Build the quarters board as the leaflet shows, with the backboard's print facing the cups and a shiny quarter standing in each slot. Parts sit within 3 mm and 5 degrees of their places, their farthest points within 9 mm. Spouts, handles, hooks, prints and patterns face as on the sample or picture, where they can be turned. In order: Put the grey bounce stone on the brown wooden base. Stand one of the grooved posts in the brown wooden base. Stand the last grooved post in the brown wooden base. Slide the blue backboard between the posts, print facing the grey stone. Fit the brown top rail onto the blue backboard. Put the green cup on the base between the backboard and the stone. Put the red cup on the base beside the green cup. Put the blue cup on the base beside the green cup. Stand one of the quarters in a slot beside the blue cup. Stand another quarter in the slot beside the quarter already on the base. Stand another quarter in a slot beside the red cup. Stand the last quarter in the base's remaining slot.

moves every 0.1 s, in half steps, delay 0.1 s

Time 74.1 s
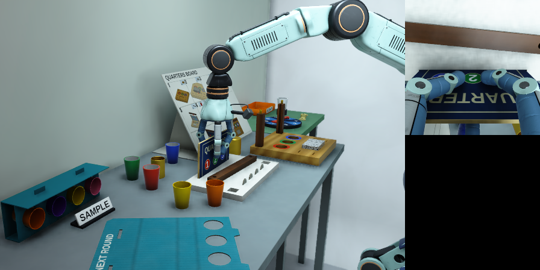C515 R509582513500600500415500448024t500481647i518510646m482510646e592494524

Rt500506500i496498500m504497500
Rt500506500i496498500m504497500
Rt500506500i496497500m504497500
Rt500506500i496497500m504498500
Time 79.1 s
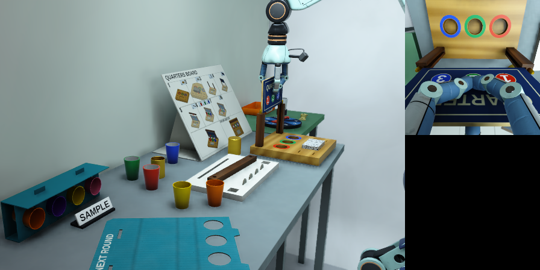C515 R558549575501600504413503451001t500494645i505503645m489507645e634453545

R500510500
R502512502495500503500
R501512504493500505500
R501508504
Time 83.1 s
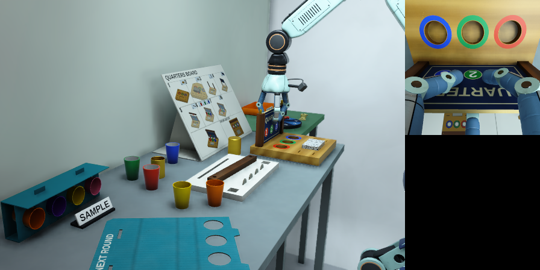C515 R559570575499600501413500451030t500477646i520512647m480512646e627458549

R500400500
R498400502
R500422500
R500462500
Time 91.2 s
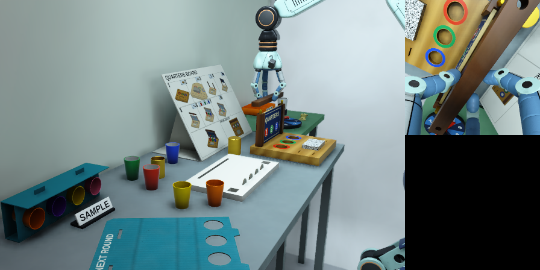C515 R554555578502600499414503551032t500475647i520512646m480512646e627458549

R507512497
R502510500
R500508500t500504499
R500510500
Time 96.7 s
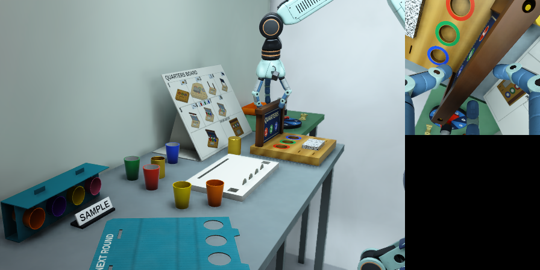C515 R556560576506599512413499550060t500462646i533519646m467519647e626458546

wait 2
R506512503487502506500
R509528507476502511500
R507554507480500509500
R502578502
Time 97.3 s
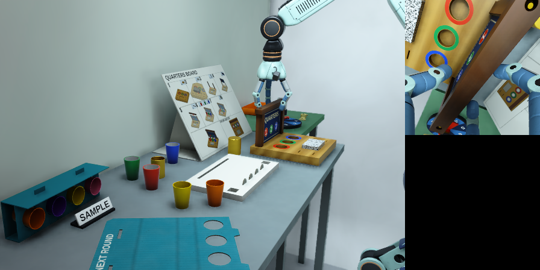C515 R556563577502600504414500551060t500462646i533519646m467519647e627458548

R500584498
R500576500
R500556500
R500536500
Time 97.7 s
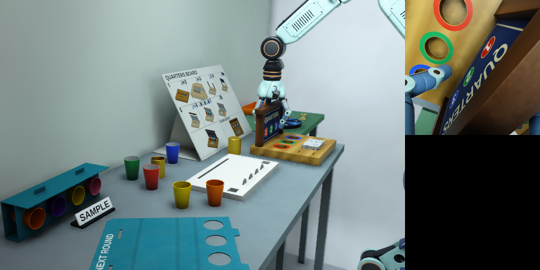C515 R557580577500600500414500550060t500462646i533519646m467519647e620463552

R500526498
R503526496
R500526498
R500526498
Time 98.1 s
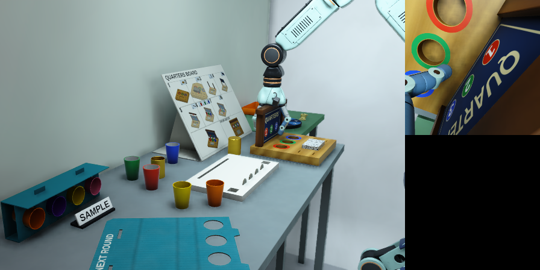C515 R557583577499600500413499550060t500462646i533519646m467519647e619465553

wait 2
R500508498
R500486498
R500452498
R500416498
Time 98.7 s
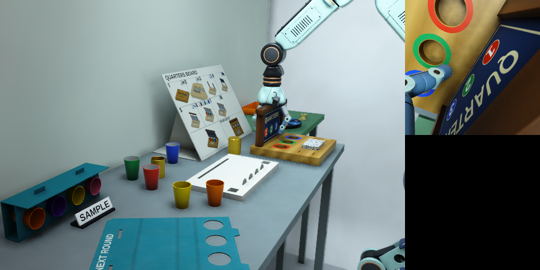C515 R557582577500600500413500550060t500462646i533519646m467519647e619464552

R500404500
R500404502
R500406502
R500412500
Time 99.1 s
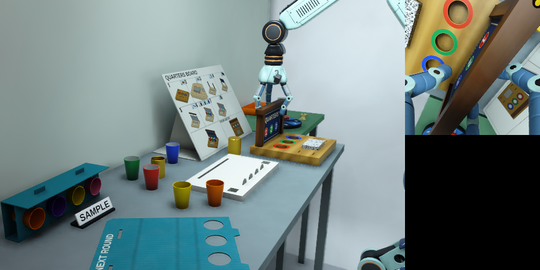C515 R557563577500600500413500550060t500462646i533519646m467519647e628457549

R500444500
R500482500
R500500500
hold
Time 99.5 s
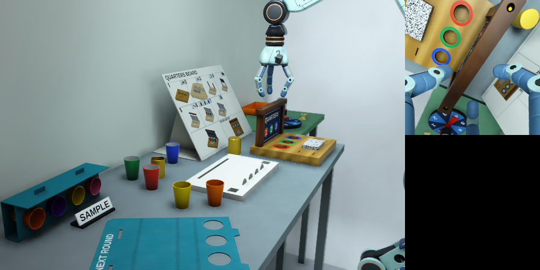C515 R557551577500600500413500550060t500462646i533519646m467519647e632454547

hold
B500503500
B500508500
B501514500
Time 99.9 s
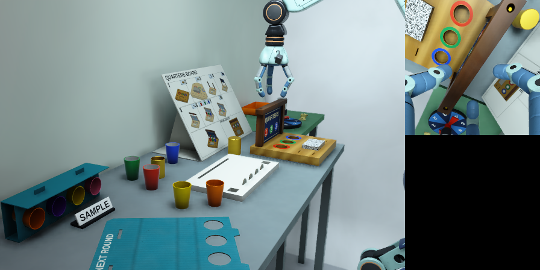C515 R557551576500600500413500550060t500462646i533519646m467519647e632454547

B502520500
B502525500
B502530500
B502533500
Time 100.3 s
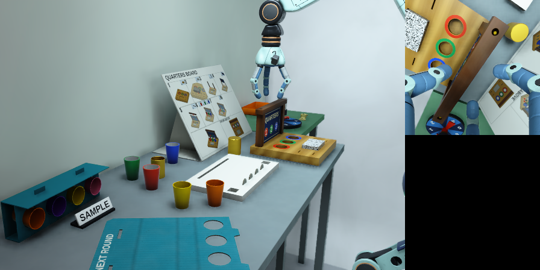C515 R552551568500600500413500550060t500462646i533519646m467519647e628454540

B502535501
B502535501
B502535500
B502535500
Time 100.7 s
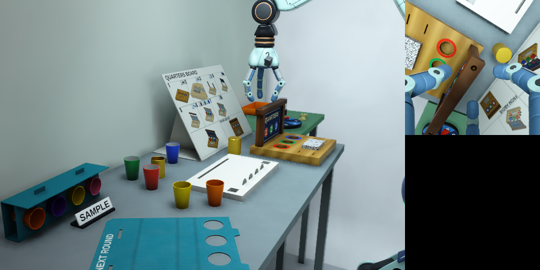C515 R545551555500600500413500550060t500462646i533519646m467519647e620454527

B502533500
B502530500
B502525500
B502521500
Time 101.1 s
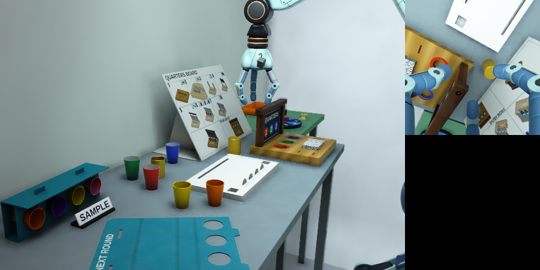C515 R538551542500600500413500550060t500462646i533519646m467519647e614454514

B501516500
B500511500
hold
hold
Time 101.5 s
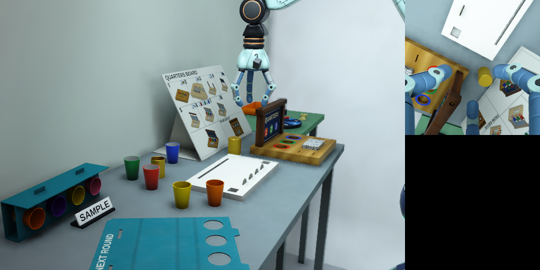C515 R535551537500600501413500550060t500462646i533519646m467519647e610454508

hold
hold
hold
hold
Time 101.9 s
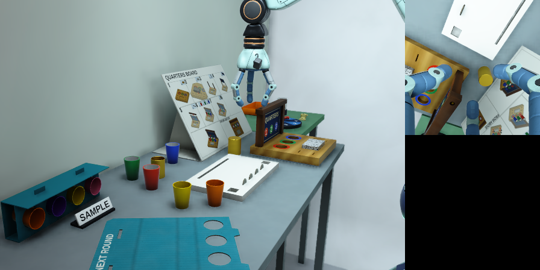C515 R535551537500600500413500550060t500462646i533519646m467519647e610454508

hold
R477496490497508506500t500496500i503502500m496502500
R454492481494518511500
R448498480490528513500
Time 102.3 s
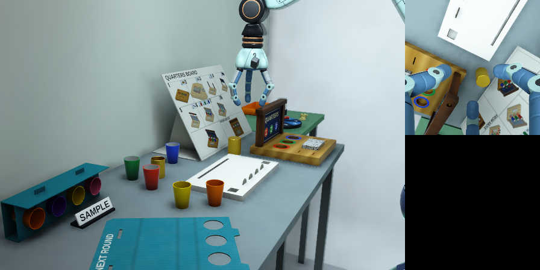C515 R532550536497600499416498554063t500460646i534520646m466520647e609455508

R454506483488532510500
R456508483488534510500
R456510481486534510500
R458510482485534508500
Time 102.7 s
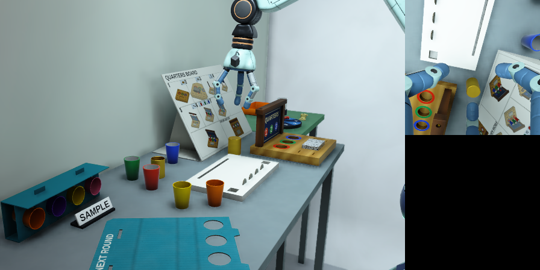C515 R521551532489599493431498572068t500458646i536521646m464521647e605457508

R458510483485532508500
R456508483485532508500
R458510483485534506500
R456510483485534506500
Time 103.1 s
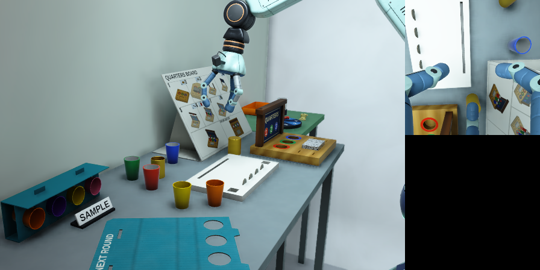C515 R512553528481597485451504587068t500458646i536521646m464521647e601461510

R458510483483532506500
R458510483483532506500
R458510483483532506500
R456510483481532505500
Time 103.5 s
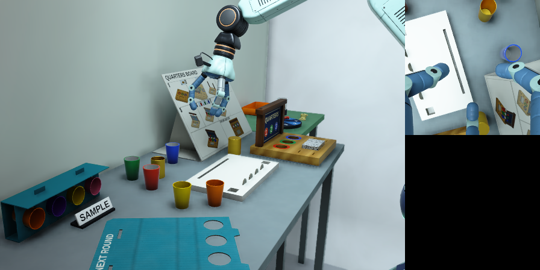C515 R502555524473594479474514596068t500458646i536521646m464521647e596464511

R458510483481532503500
R458510483481532503500
R458510482482532501500
R456510481480532501500
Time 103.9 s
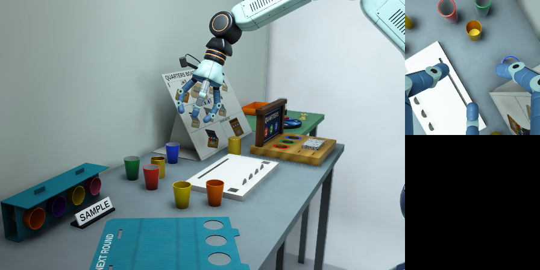C515 R493558520465590474497527596068t500458646i536521646m464521647e592469512

R458510482480530501500
R458510483479530503500
R458512483480530501500
R458512483478530501500
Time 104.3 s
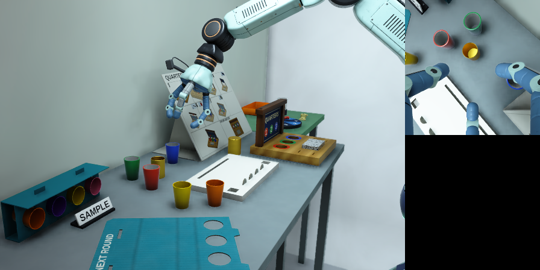C515 R482560516458585468521543588068t500458646i536521646m464521647e586475512

R460514484478530501500
R460514484478530499500
R460514482478530499500
R460518482476528498500
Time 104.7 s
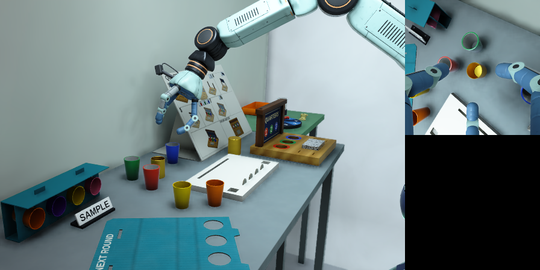C515 R473563512451580465540556572068t500458646i536521646m464521647e582480512

R460518482476528498500
R462520484476528496500
R462524484476528496500
R460536482480522497500
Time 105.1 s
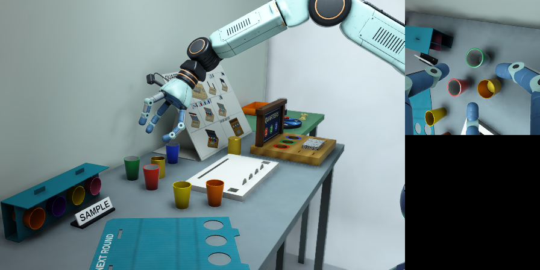C515 R465566509446575462553565554068t500458646i536521646m464521647e578486512

R461544480484516498500
R474532486
R491512495498502502500
hold
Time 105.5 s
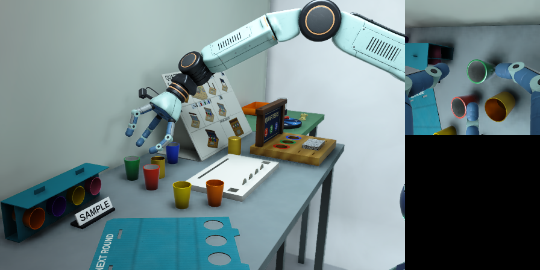C515 R458574506443572461559569542068t500458646i536521646m464521647e573495511

hold
R500500500500500500500
hold
R495508495
R484522485
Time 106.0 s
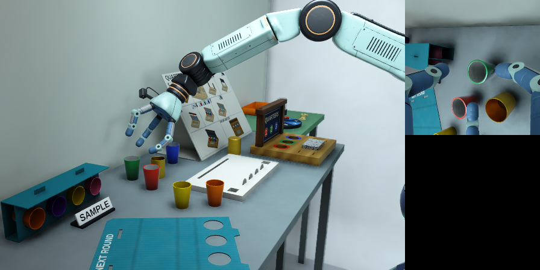C515 R458574505443572461559569542068t500458646i536521646m464521647e573495511

R475534478
R471536477
R474532482
R480528485
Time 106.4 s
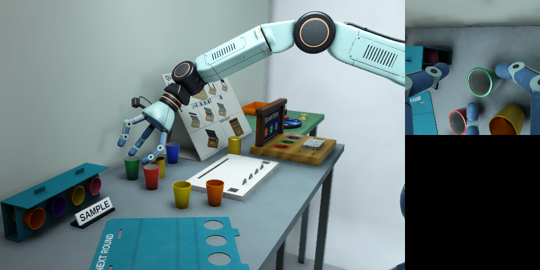C515 R453580501443572461559569542068t500458646i536521646m464521647e569502510

R485520490
hold
hold
hold
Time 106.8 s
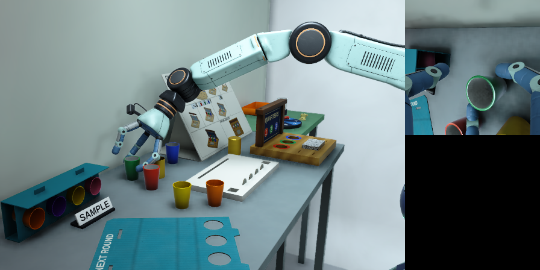C515 R451584499443572461559569542068t500458646i536521646m464521647e567508509

Rt500512500i490494500m510494500
hold
Rt500511500i490494500m510494500
Rt500503499i495497499m505497499
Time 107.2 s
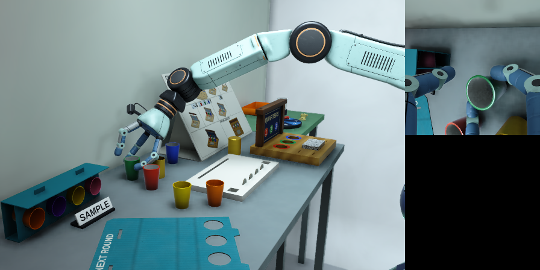C515 R451584499443572461559569542049t500468647i528516646m471517647e567508509

Rt500506498i492495497m509495497
Ri492496497
Rt500505499i492496498
Rm508497498
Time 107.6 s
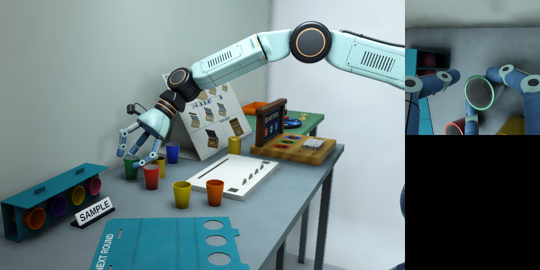C515 R451584500443572461559569542040t500474645i526513646m474513646e567508509

Ri492498498
Rt500496502i499502501m501502501
Ri499503501
R504474501m502503501
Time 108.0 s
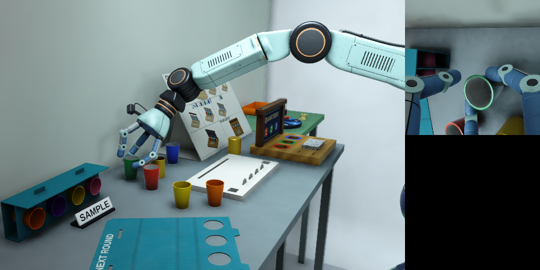C515 R451584500443572461559569542041t500474646i527513646m473513647e567508509

R510430502500502500500i498502500
R523402506500504500500i497501500
R539400510500506500500m503499499
R560412517500506500500m504499499
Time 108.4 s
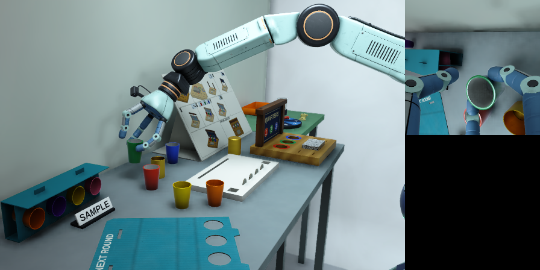C515 R454569500442572462559570540045t500472647i527516647m473516648e570498508

R580434520500506498500i496499499
R593456524500508498500m504498499
R601476526500508498500i495498498m504498498
R605492528500506498500m505498498
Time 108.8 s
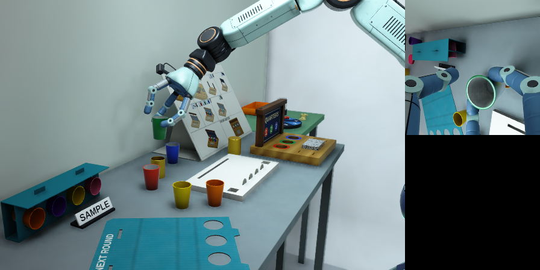C515 R472556505439572465561570537045t500472647i527516648m473516647e584476509

R607502528500506498500i495498498m505498498
R607506528500506498500i495498498
R609506527500506498500
R607506526500506498500m506499498
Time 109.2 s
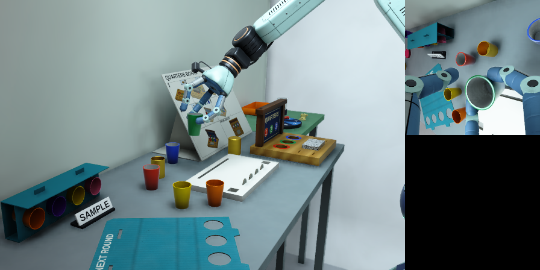C515 R495555511438572469563570534043t500472647i526515647m474514647e600461509

R605508528498508498500
R605508530498508498500
R606508532500506500500i494498499
R603508538500506500500m506499499
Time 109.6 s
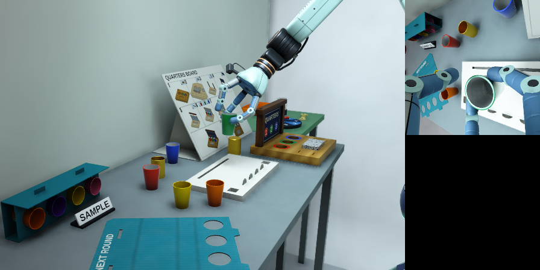C515 R518557517436572472565570529043t500472647i526515647m474514646e614452508

R600508548500506498500
R595508555500506498500i493499498m507499499
R590510562500506498500
R584512571500508498500
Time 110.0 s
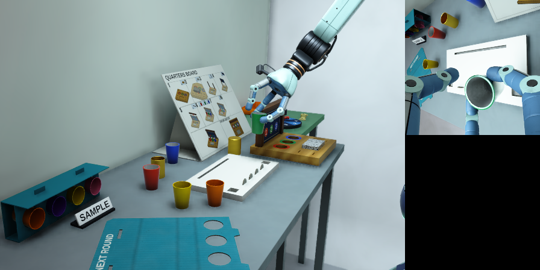C515 R540558527435572475567570526043t500472647i526514647m474514647e625448507

R575510578500508498500
R568512587500506498500i493499498
R562512594500506498500m508499498
R556516596500508498500
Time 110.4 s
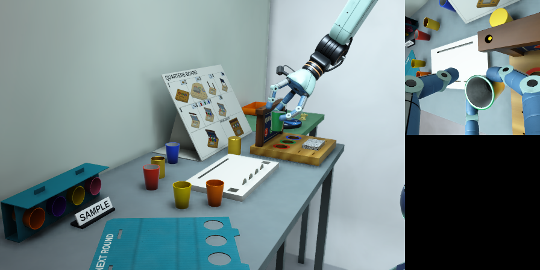C515 R556560545434572479568570522043t500472647i526514647m474514647e628448510

R552524595500508500500
R549540588500506500500i492500498
R543560575
R529556551500502498500m509499497
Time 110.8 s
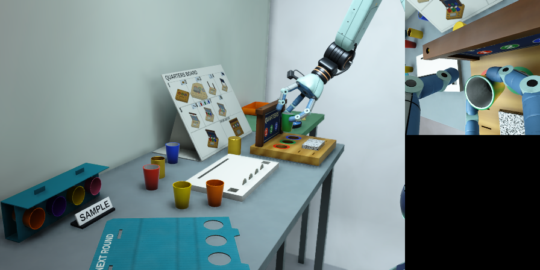C515 R568567564433572482569570519043t500472647i526514647m474515647e627452523

R513530522
hold
hold
hold
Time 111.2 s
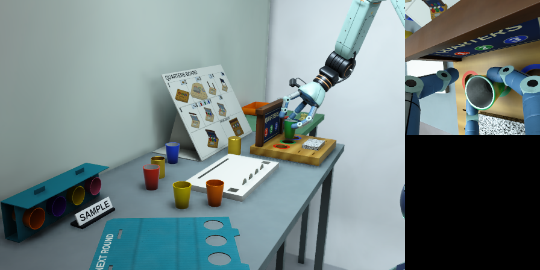C515 R571573568433572482570569518043t500472647i526515647m474514647e625456531

Ri491499498m509499498
hold
R498504500
R494516499
R494524497
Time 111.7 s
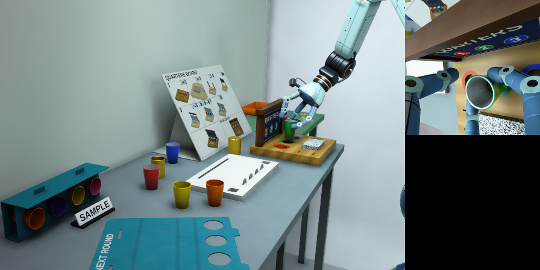C515 R570573568433572482570569518043t500472647i526515647m474515647e625456531

R496524497m510499497
R498520498i490498497
R498518498
R496514497
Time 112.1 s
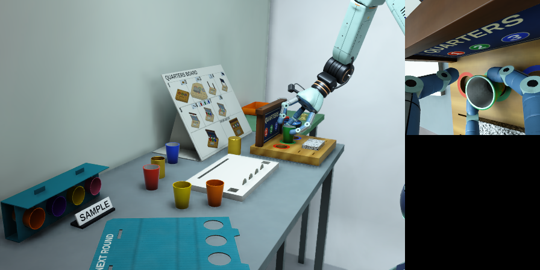C515 R570578568433572482570569518043t500472647i526515647m474515647e623459534

hold
hold
hold
Rt500493500i496502498m504502498
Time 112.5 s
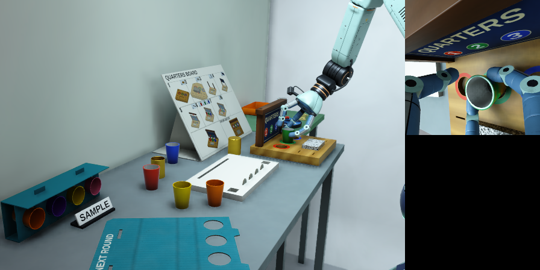C515 R569580568433572482570569519043t500472647i526515647m474515647e623460535

Rm503502498
Ri497503498m502503498
Ri498502499m502502499
Ri499502499m501502499
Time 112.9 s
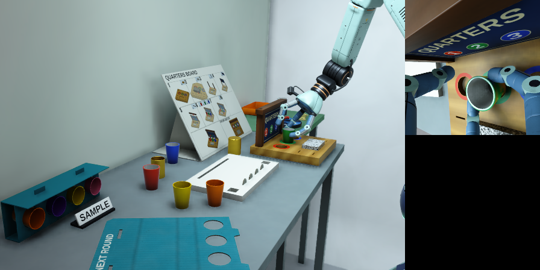C515 R569580568433572482570569518049t500465647i526516646m473517646e623460535

Ri500502500
Ri500502500m500501500
Ri501502500m500501500
Ri501501501m499501501
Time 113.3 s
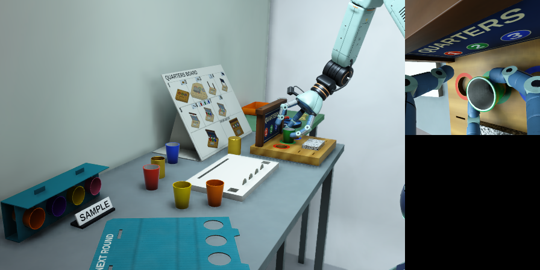C515 R569580568433572482570569518051t500465647i527518645m473518645e623460535

Ri502501501m498500501
Ri502500501m498500501
R502496500i502499501m498499501
R506484501i502499500
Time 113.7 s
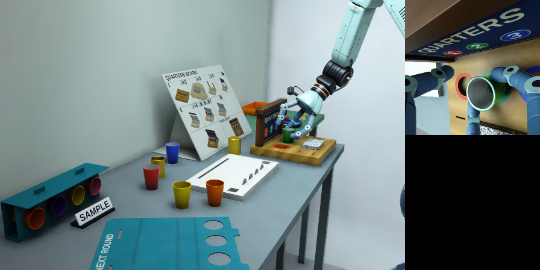C515 R569580568433572482570569518054t500465647i529519646m471518646e623460535

R508476501
R510472502m499500500
R514464504
R521444507
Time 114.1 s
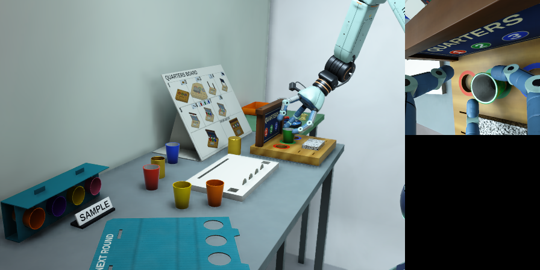C515 R571575568433572482570569518055t500465647i530518646m470518647e625457532

R520430501500496500500t500493500i506503500m494503500
R507434481500488500500
R493450467500478500500
R489470466500470500500t500498500
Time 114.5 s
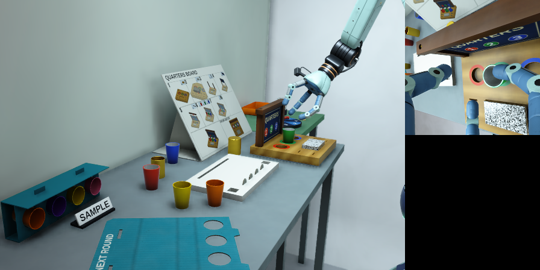C515 R574562567434572480569569521063t500460647i534520646m466520647e629451523

R490486470500464500500
R490492472498462500500
R490496472498462500500
R490496472500462502500
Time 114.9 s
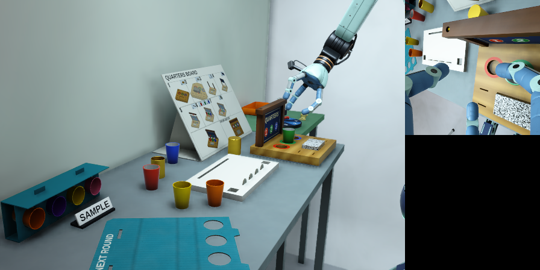C515 R572557559441573464562569538068t500458647i536521646m464521647e628451522

R488498470500462502500
R488498470500462500500
R488500470498462500500
R490500470498462500500
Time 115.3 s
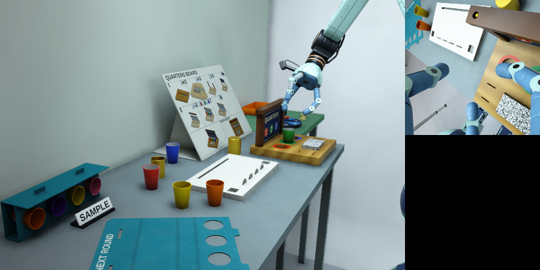C515 R570557553453572449548569554068t500458647i536521646m464521647e625453525

R490502470500462500500
R489500468500462500500
R489502468500464500500
R488502470500462500500
